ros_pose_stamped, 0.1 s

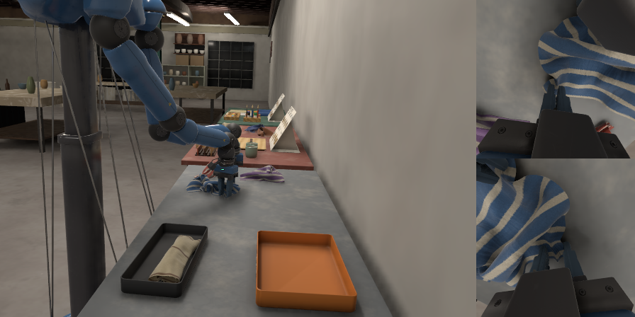R 397 215 814, 0 0 -100, 89 -45 0, 28. L 415 348 834, 0 0 -100, -100 -10 0, 6. Base. Camera 523 -1439 1342, -4 97 -22, 100 5 4
right_pose: {position: {x: 0.3969, y: 0.2146, z: 0.8138}, orientation: {x: 0.850, y: 0.526, z: 0.000, w: 0.000}}
right_gripper: {position: 0.0283}
left_pose: {position: {x: 0.4148, y: 0.3480, z: 0.8340}, orientation: {x: -0.741, y: 0.671, z: -0.001, w: 0.002}}
left_gripper: {position: 0.0064}
base: {forward: 0.0000, left: 0.0000, turn_left: 0.000}

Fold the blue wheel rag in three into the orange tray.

right_pose: {position: {x: 0.3949, y: 0.2146, z: 0.8124}, orientation: {x: 0.851, y: 0.526, z: 0.000, w: 0.001}}
right_gripper: {position: 0.0258}
left_pose: {position: {x: 0.4149, y: 0.3482, z: 0.8339}, orientation: {x: -0.741, y: 0.671, z: -0.001, w: 0.001}}
left_gripper: {position: 0.0056}
base: {forward: -0.0001, left: 0.0002, turn_left: 0.000}
